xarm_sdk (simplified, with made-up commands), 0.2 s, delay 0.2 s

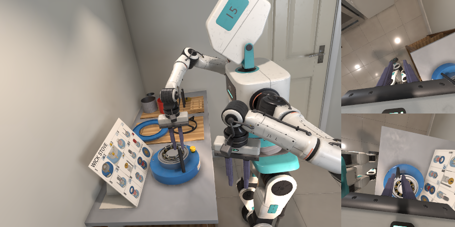R 421 119 217, 0 0 -100, 100 -5 0, 24. L 220 421 257, 0 0 -100, 92 -39 0, 37. Base. Camera 335 972 829, 10 -89 -45, -98 -2 -18
right.set_servo_cartesian([420.9, 119.4, 216.5, 179.9, -0.1, 87.1])
right.set_gripper_position(158)
left.set_servo_cartesian([220.2, 420.5, 256.7, 179.9, 0.0, 67.3])
left.set_gripper_position(244)
base.move(0.0, 0.0, 0.0)

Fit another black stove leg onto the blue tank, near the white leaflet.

right.set_servo_cartesian([418.8, 60.8, 264.3, 180.0, 0.3, 104.4])
right.set_gripper_position(238)
left.set_servo_cartesian([220.1, 420.5, 256.8, 179.9, 0.0, 67.3])
